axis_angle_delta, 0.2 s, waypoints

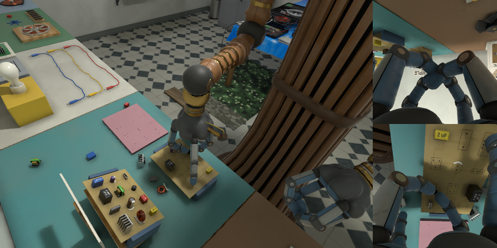R 461 -58 53, 4 6 -100, 88 -47 1, 7, tips 0 -12 163, 119 0 176, 0 14 163, -116 0 177. L 395 273 135, 73 -26 -63, -18 82 -54, 0, tips 0 -4 131, 8 5 149, -3 -7 150, -8 7 149. Base. Camera 753 308 652, -42 -57 -70, -84 54 6

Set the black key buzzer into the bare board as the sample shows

right position: -0.2 0.1 -0.1; rotation: -0.03 0.19 -0.98 5.6; gripper: 0.0; thumb: 0.0 0.5 -0.4; index: 0.0 0.0 0.0; middle: 0.0 -0.9 -0.6; ring: -0.1 0.0 0.0
left position: 0.0 0.0 0.0; rotation: -0.44 0.77 0.46 0.7; thumb: 0.0 1.2 3.2; index: -0.1 -0.7 -12.0; middle: 0.4 -0.3 -12.3; ring: -0.3 -0.9 -12.4
base: 0.0 0.0 0.0
